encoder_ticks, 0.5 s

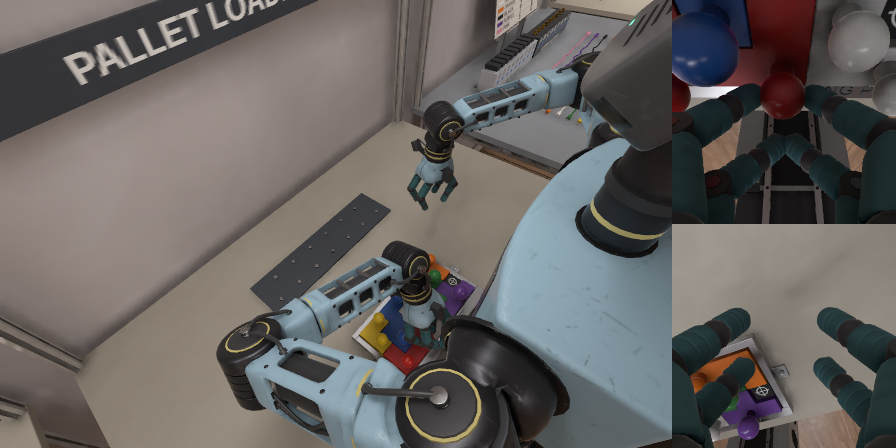R joints 78 72 -91 127 -100 83 -14, 374 -258 1010, 0 0 -100, -35 -94 0, 40, tips 19 -28 131, 19 28 131, -19 28 131, -19 -28 131. L joints 64 21 -104 117 -98 78 7, 177 12 920, -42 1 -91, -1 -100 0, 22, tips 18 18 131, 19 -20 131, -19 -4 130, -19 7 130. Torso joints 812. Base. Camera 92 326 1651, 49 -43 -76, -73 -68 -8
2938,2867,1011,3489,905,2987,1891,40,19,-28,131,19,28,131,-19,28,131,-19,-28,131,2776,2286,865,3383,937,2938,2125,22,18,18,131,19,-20,131,-19,-4,130,-19,7,130,812,0,0,2048

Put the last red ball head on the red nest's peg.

2938,2867,1011,3489,905,2987,1890,40,19,-28,131,19,28,131,-19,28,131,-19,-28,131,2776,2288,865,3384,937,2937,2124,41,18,31,131,19,-33,131,-19,-24,131,-19,25,131,812,0,0,2048
